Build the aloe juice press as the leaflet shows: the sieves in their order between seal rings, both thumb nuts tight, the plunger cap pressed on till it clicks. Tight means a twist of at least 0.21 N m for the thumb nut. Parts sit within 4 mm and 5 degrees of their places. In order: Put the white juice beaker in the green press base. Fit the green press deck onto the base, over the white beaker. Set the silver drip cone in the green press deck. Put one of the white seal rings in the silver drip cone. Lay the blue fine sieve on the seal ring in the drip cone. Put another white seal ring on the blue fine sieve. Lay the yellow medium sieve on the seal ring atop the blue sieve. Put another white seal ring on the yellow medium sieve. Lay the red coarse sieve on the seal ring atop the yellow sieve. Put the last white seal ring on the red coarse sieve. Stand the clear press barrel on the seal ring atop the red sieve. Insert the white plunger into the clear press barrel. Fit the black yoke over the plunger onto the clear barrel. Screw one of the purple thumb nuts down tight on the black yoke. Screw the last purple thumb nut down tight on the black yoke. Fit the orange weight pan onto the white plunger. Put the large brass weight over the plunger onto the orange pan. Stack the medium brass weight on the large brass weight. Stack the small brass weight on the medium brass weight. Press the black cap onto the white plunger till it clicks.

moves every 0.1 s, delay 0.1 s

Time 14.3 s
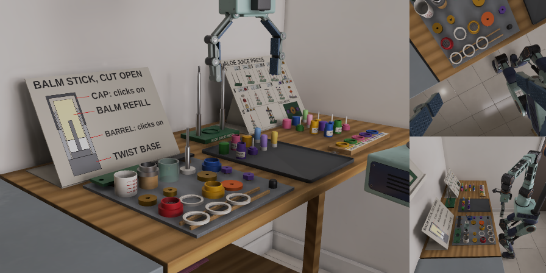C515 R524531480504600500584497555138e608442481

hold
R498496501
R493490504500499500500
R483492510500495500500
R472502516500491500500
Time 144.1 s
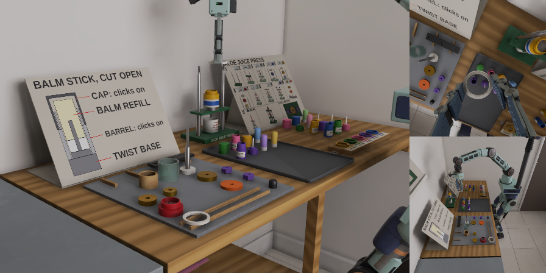C515 R514532610500600499504501600056e599453586

R501496545501501500500
R500502539
R500508525
R500510513
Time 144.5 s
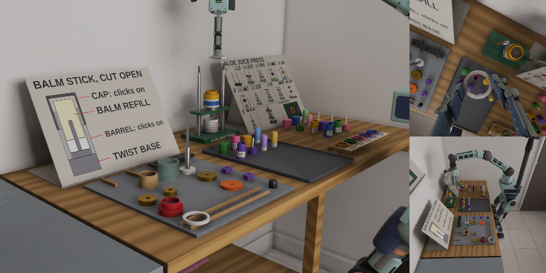C515 R514531628500600499504501600056e596461595

R500506504
hold
hold
hold
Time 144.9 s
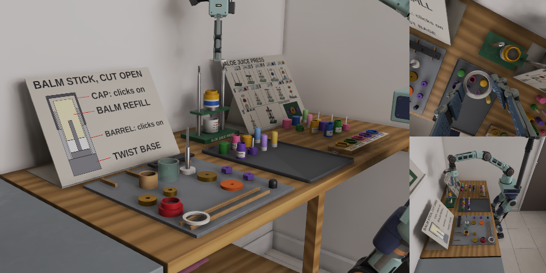C515 R515533630500600500504500600056e596463596

B501499500
B505495500
B513488500
B522480500
B529474500
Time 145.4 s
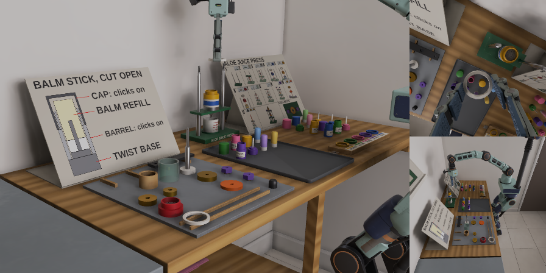C515 R514533633500600500504500600056e596462600

B533471500
B533471500
B529473500
B523479501
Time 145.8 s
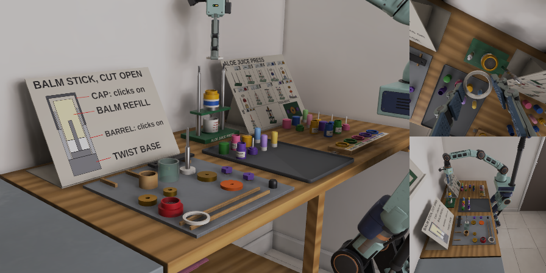C515 R512533652500600500504500600056e594463618

B515487501
B506495500
hold
hold
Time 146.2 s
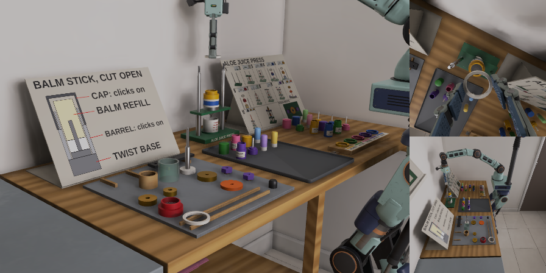C515 R511534661500600500504500600056e593463628

hold
hold
hold
hold
R499511499
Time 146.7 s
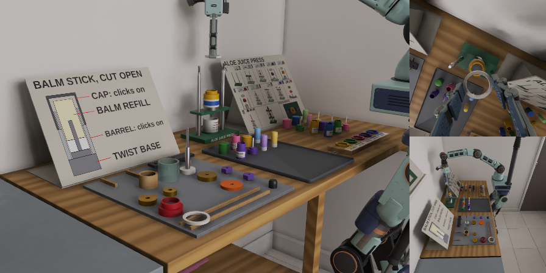C515 R512533661500600500504500600056e593463627

R498523499
R497535499
R497540500
R499541500
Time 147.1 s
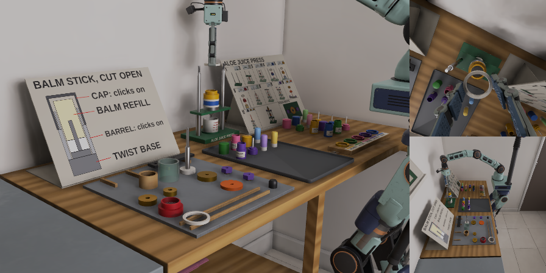C515 R511542661500600500504500600056e592464628

R500536500
R500526500
R500516500
R500507500
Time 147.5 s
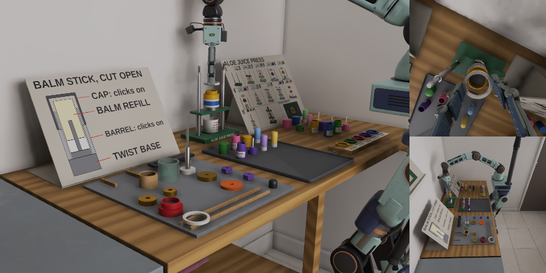C515 R511558660500600500504500600056e590468629

hold
hold
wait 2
R500504499
R500509499
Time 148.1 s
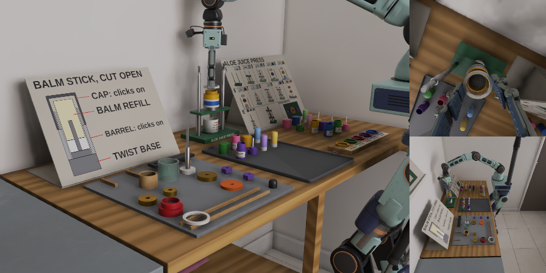C515 R511560660500600500504500600056e590468629

R500511499
R500509500
R500507500
R500507500
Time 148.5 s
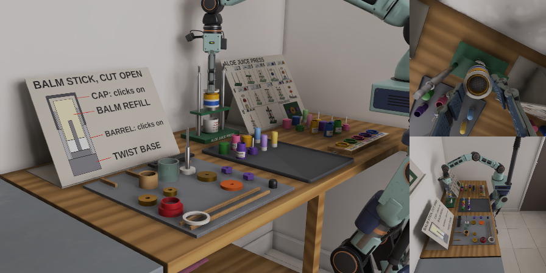C515 R511564660500600500504500600056e589470629

hold
hold
hold
hold
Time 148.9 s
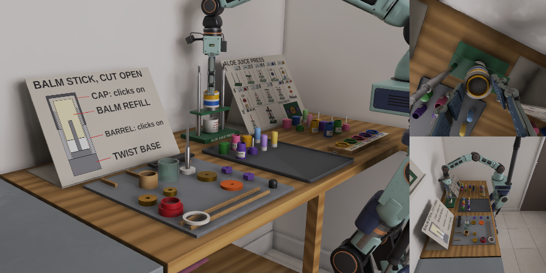C515 R511565660500600500504500600056e589470629

R500500500500500500514
R500501500500500500509
hold
R500500500
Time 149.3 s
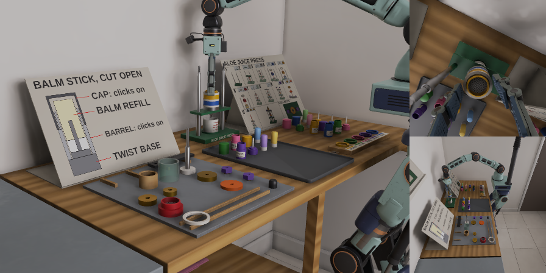C515 R511566660500600500504500600065e589470629

R500493500
R500481500
R500467500
R500455500
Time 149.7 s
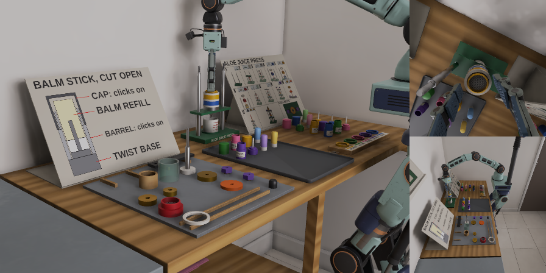C515 R511560660500600500504500600065e590469629

R500452494
R498455483
R496465470
R494475458
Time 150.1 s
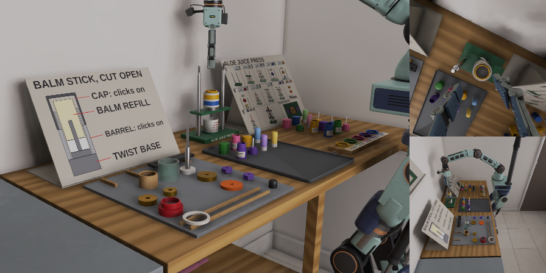C515 R510540655499600500504500600065e592462626

R494484451500500499503
R493490446
R492495446
R492499447
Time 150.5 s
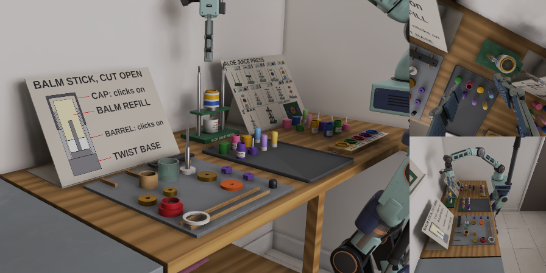C515 R507534633500600500504500600068e593456616

R493502446
R493505446
R492507446
R492510447
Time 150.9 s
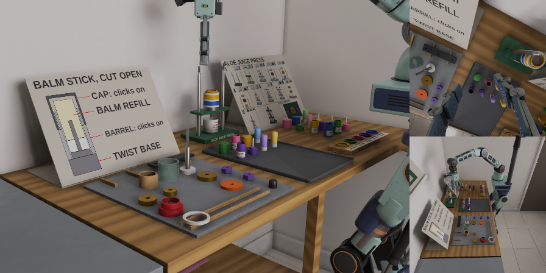C515 R504535610500600501504499600068e591455606

R493512448
R493514448
R492517449
R492521449
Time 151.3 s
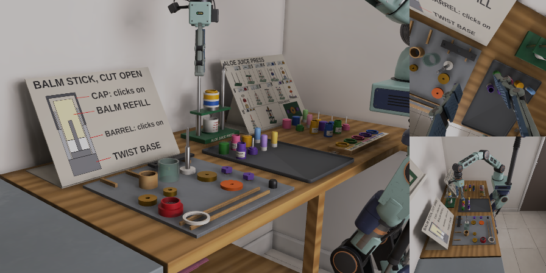C515 R500540587500600501504499600068e588458595

R493525452
R494530455
R495534464
R496536475
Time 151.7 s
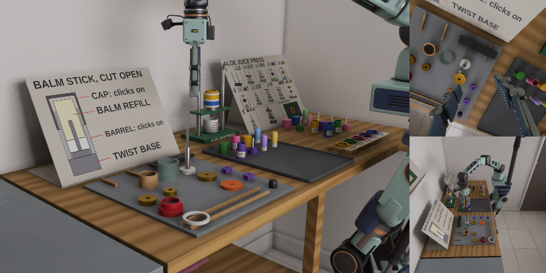C515 R497552566501600501504499600068e583467585

R497531487499501501500
R499523495
R500514499
hold
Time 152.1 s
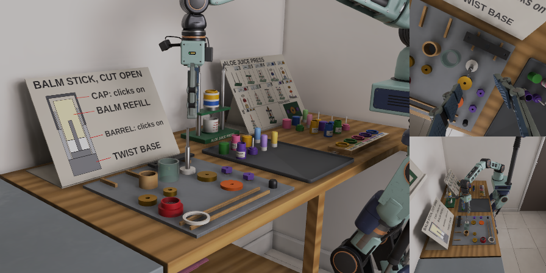C515 R497565561500600500505500600068e580474581

hold
hold
hold
B499501500
B495504500
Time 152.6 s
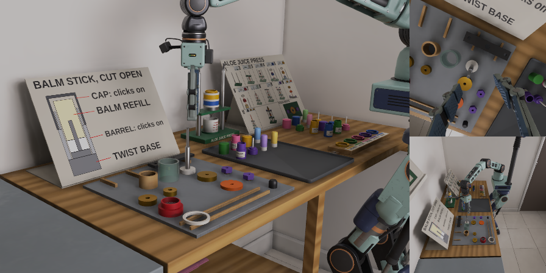C515 R497565561500600500505500600068e580474581

B488510500
B480517500
B472523500
B466528500
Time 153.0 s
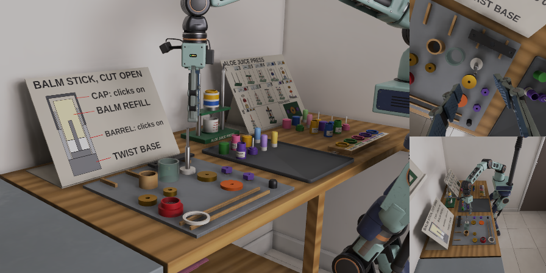C515 R497565555500600500505500600068e580474575

B462532500
B460533500
B461533500
B463531500
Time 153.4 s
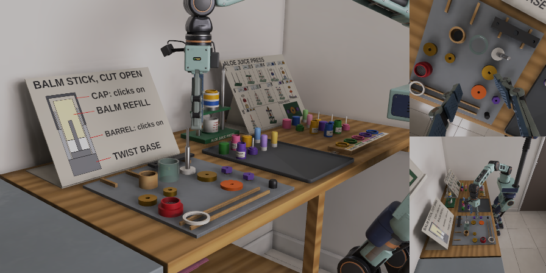C515 R500565534500600500505500600068e583474554

B466528499
B472523499
B479517500
B488510501
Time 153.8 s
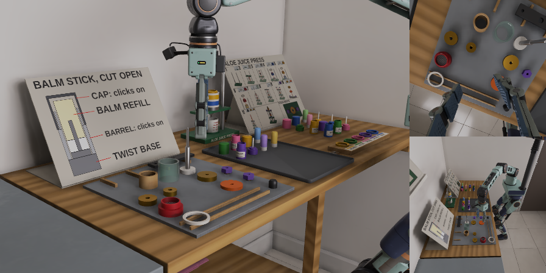C515 R503565515500600500505500600068e586474535

B495504500
B500505500
B501511500
B501519500
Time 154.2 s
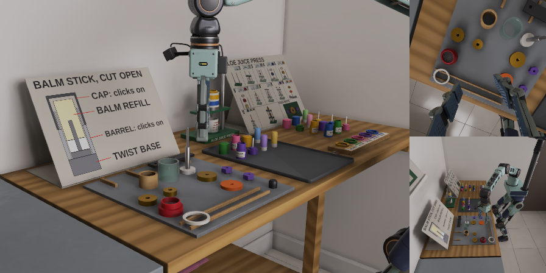C515 R503565510500600500505500600068e586474530

B500525500
B499530500
B499532500
B500531500
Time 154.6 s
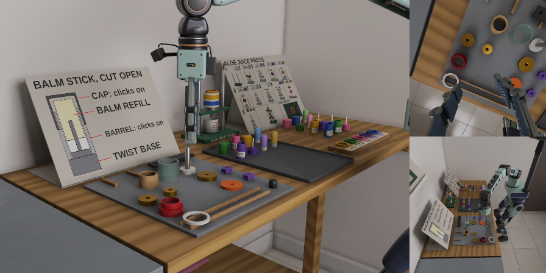C515 R496565503500600500505500600068e579474523

B500528500
B500523500
B500517500
B500509500
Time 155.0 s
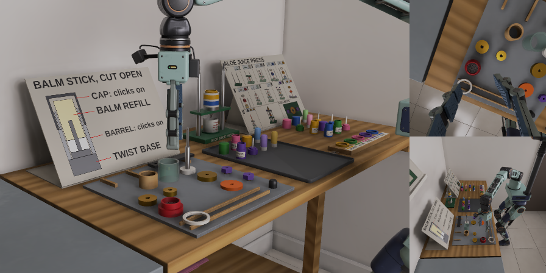C515 R487565493500600500505500600068e571474513

hold
hold
hold
hold
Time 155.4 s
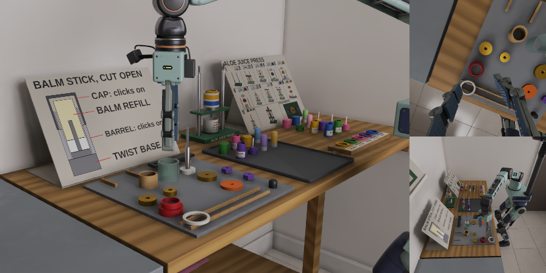C515 R486565492500600500505500600068e569474512

hold
R500510498
R499522497
R499536496
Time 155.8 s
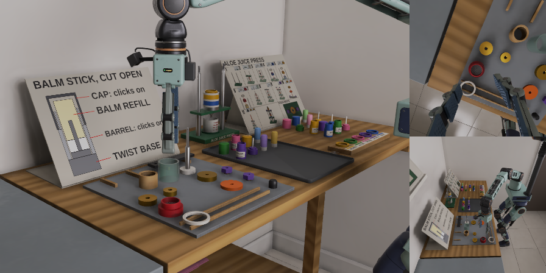C515 R486568491500600500505500600068e569475512

R499542497
R500541498
R500535499
R500525500
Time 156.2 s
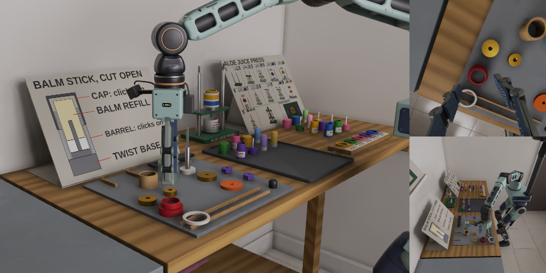C515 R486585490500600500505500600068e566483510

R500515500
R500507500
R500502500
hold
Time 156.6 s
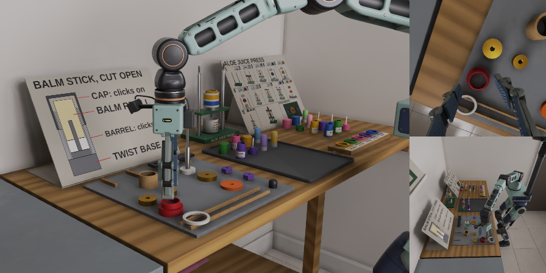C515 R486591490500600500505500600068e565488510

hold
R500508501
R501516501
R501521501
R500521500
